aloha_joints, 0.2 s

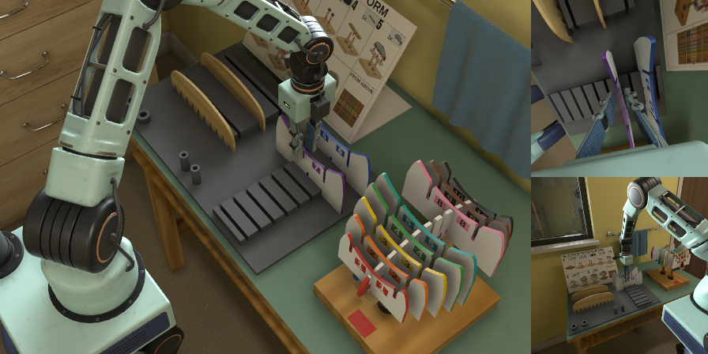R joints -35 47 -32 98 34 44 77, 534 104 104, 0 0 -100, 100 -1 0, 22. Torso joints 378. Base. Camera -65 -584 1195, 36 49 -80, 80 -60 -1
[-0.612, 0.828, -0.559, 1.717, 0.590, 0.775, 1.344, 0.16, 0.378, 0.000, 0.000, 0.000]

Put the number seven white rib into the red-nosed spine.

[-0.610, 0.831, -0.556, 1.719, 0.593, 0.769, 1.341, 0.16, 0.378, 0.000, 0.000, 0.000]
